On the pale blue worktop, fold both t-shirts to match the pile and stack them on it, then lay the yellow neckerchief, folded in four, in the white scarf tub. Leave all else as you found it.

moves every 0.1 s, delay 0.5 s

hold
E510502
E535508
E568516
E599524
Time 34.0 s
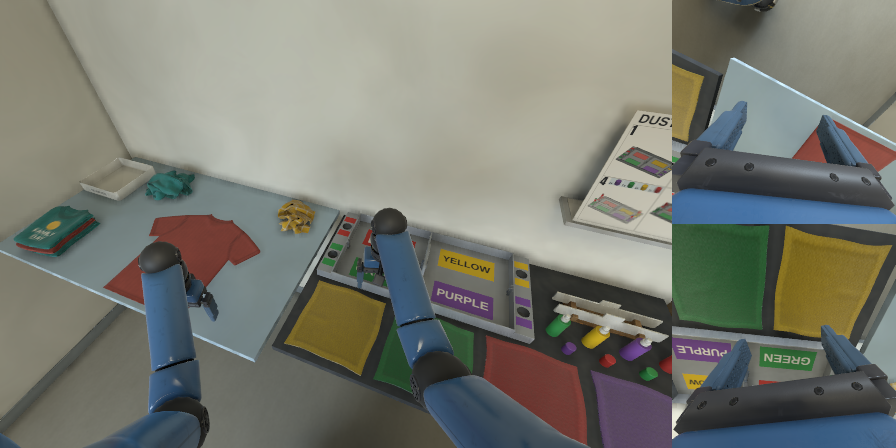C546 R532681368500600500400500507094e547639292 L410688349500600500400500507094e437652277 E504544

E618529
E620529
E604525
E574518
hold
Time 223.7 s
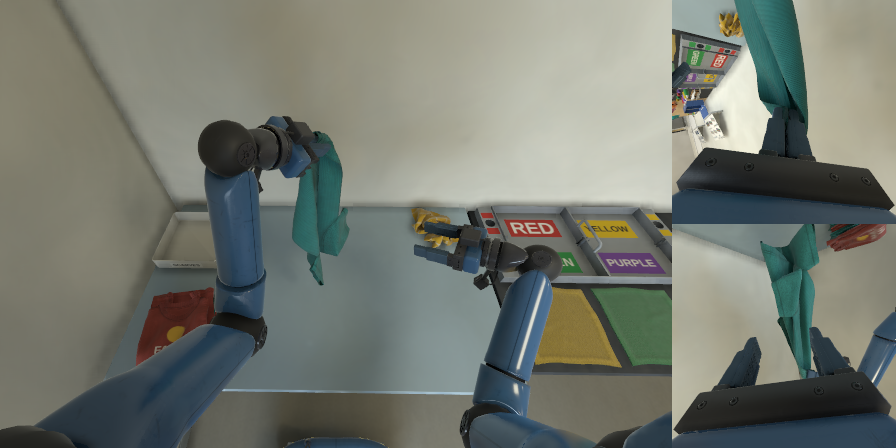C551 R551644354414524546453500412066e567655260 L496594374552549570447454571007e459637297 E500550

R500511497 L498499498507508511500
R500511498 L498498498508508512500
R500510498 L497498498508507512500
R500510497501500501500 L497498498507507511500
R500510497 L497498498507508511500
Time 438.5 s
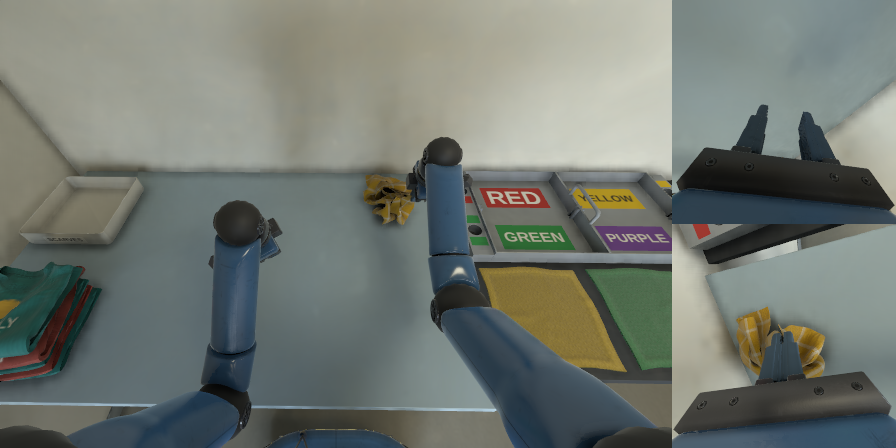C551 R558656400500592540500540408003e557633302 L463651355500588547450460577043e454653269 E500550

R498497497501500500500
hold
hold
hold
hold
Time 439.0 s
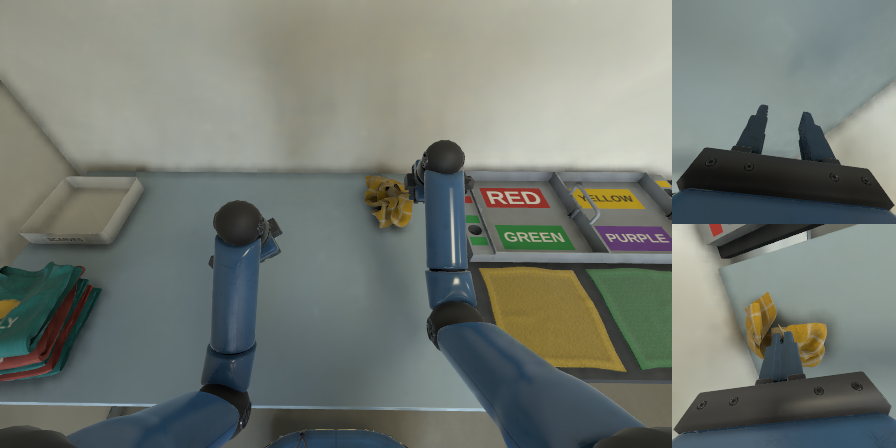C551 R555650395500589546500546411003e556636298 L463651355500588547450460577043e454653270 E500550

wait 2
R500498500 L500498499
R500494500e500495499 L500494500e500494500
R500489500e500489499 L500489500e500488500
R500484499e500485499 L500485500e500484499
R500481499e500482499 L500481499e500482500
R500477500e500480500 L500477499e500479502
R500474500e500478502 L500474500e501478504
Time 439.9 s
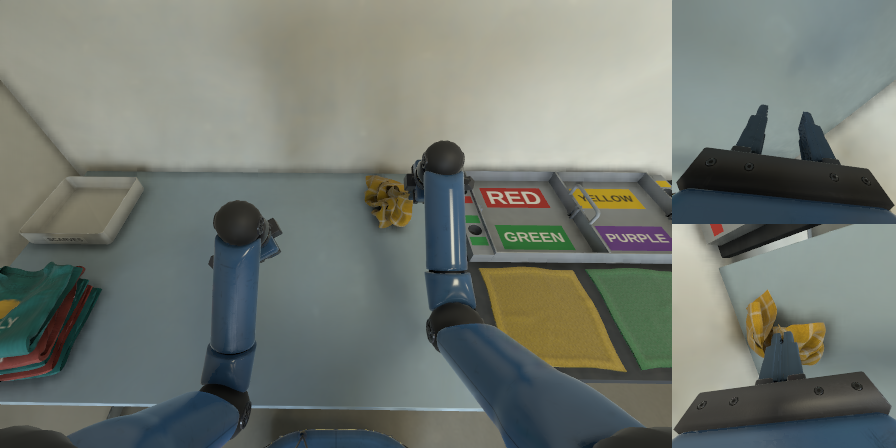C551 R555649395500588547500547412003e556636298 L463650355500588547450460577043e454652270 E500550

R500477500e500479501 L500477500e500479502
R500479500e500480500 L500479499e500480500
R500481500e500481499 L500481499e500481499
R500480500e500481499 L500481500e500480500
R500479499e500481499 L500480500e500480500
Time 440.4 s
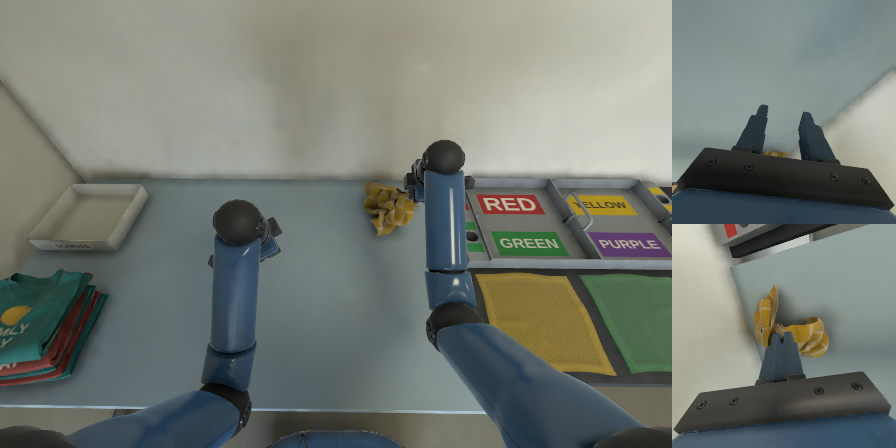C551 R555649395500588547500547412003e556637298 L463650355500588547450459577043e454653270 E500550

R500480499e500481499 L500480500e500480500
R500480500e500480500 L500480500e500480500
R500480500e500480500 L500480499e500480499
R500479500e500480500 L500479499e500480500
R500480500e500481499 L500480500e500480500
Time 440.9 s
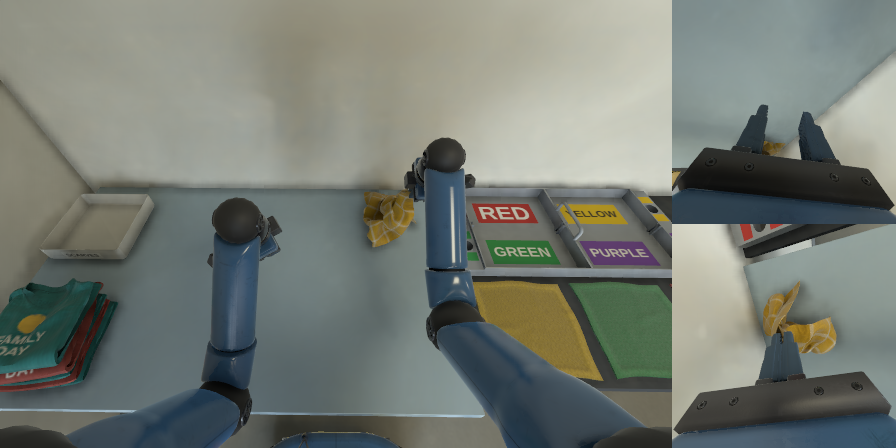C551 R555648395500588547500547412003e556635298 L463649355500588547450460577043e454651271 E500550

R500481500e500481499 L500481500e500480499
R500480500e500480499 L500480500e500480500
R500480500e500480499 L500480500e500480499
R500478499e500480500 L500478500e500479500
R500479499e500480499 L500480499e500480499
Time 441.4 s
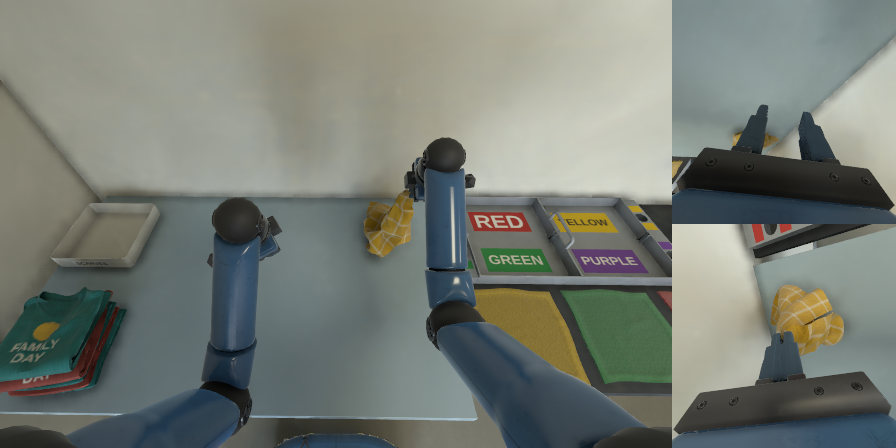C551 R555648395500588547500547412003e556635298 L463649355500588547450460577043e454651271 E500550

R500479500e500480500 L500479499e500480500
R500480500e500480500 L500480500e500480500
R500479500e500480500 L500479500e500480500
R500480500e500480499 L500480500e500480500
R500480500e500480499 L500480500e500480500
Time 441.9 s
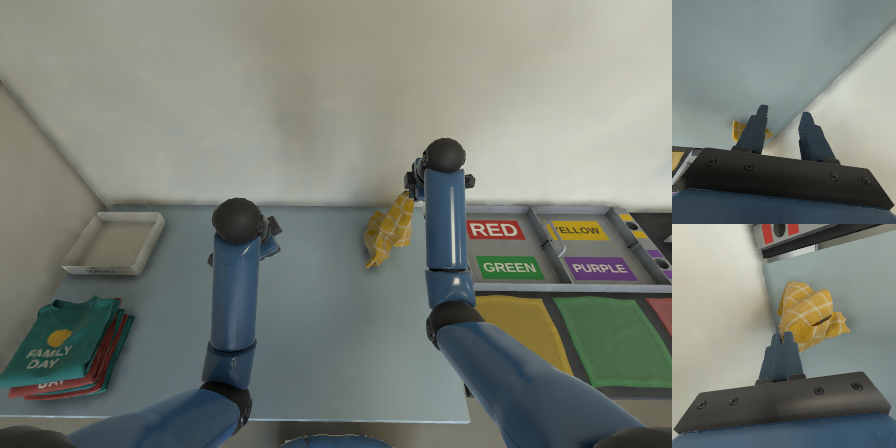C551 R555648395500588547500547412003e556635298 L463649355500588547450459577043e454651271 E500550

R500480499e500480499 L500480499e500480500
R500480499e500481499 L500480499e500480499
R500483500e500481498 L500483500e499481497
R500487500e500484497 L500488500e499483496
R500492500e500490498 L499492500e499489497
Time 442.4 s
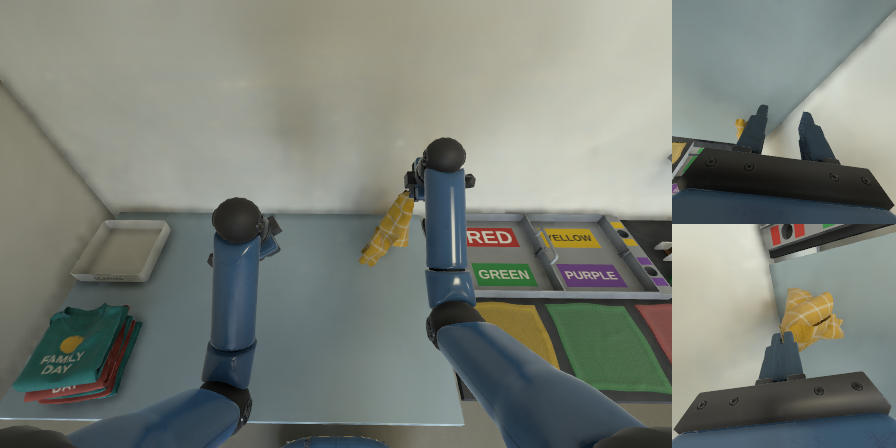C551 R555648395500588547500547412003e556636298 L463649355500588547450460577043e454652271 E500550

R500496500
L500498500
hold
hold
R500499499
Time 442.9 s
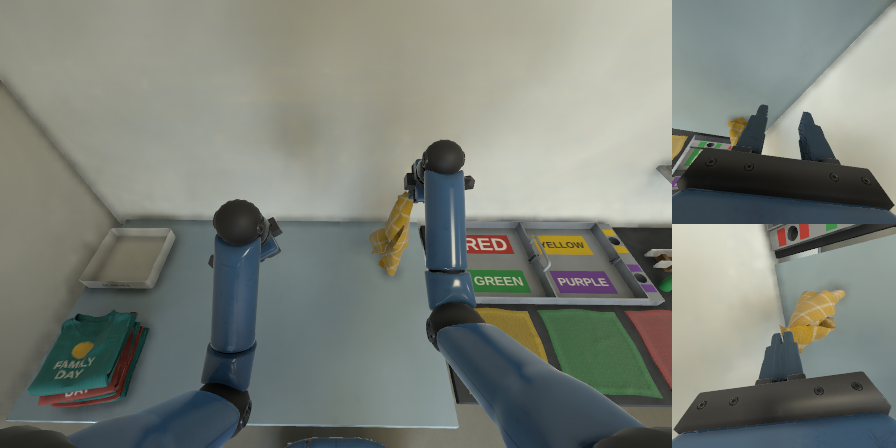C551 R555650395500588547500547412003e556637298 L463651355500588547450460577043e453652269 E500550

hold
hold
hold
hold
R494493496503498501500 L501505497501500497500
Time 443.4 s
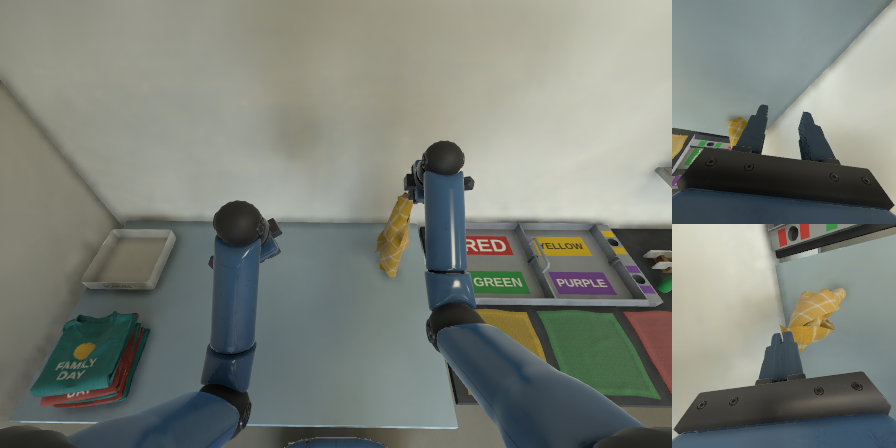C551 R555650395500588547500547412003e556637297 L463651355500588547450460577043e454653269 E500550

R488485491506496502500 L502511493501500494500
R481477486508494503500 L502516488502500490500
R477472483510492503500 L502519486503499488500
R475470481511491503500 L502521484503499487500
R475471481510491503500 L503521485503500487500
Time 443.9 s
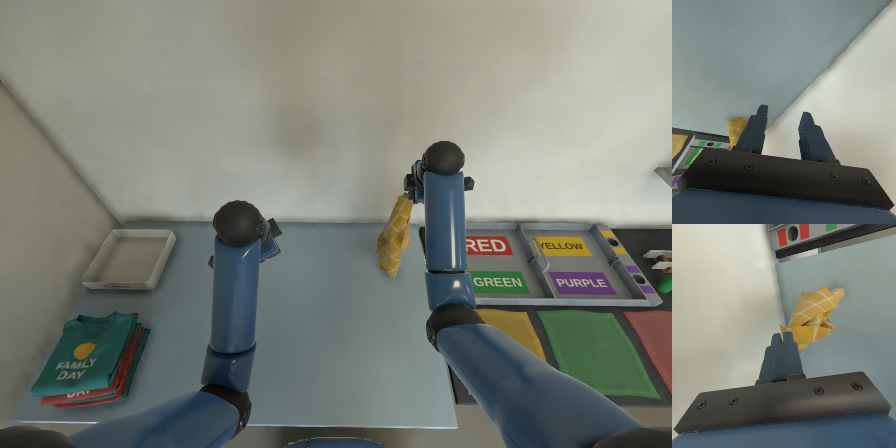C551 R555649394500588547500547412003e556638297 L463651355501588547450460577043e453653268 E500550

R475472483510491504500 L503521486503500487500
R475472484511491504500 L503521487502500487503
R476471483511491503500 L503521487502500488500
R476470482511491503500 L503520486503499488500
R475471481510491504500 L502520485503499487500
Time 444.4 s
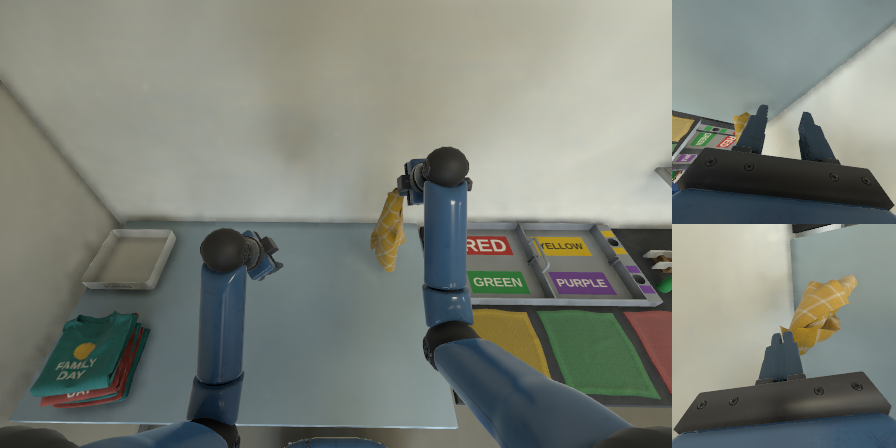C551 R544636386488578561509562422003e554643290 L464661349518584551442468575043e449657251 E500550

R475471481510491504500 L502521485503500487500
R475470481511491504500 L503520486503500487500
R475471482511491504500 L503520486503499487500
R476471482511491503500 L502520486503499488500
R476471481510491503500 L502520486503500488500
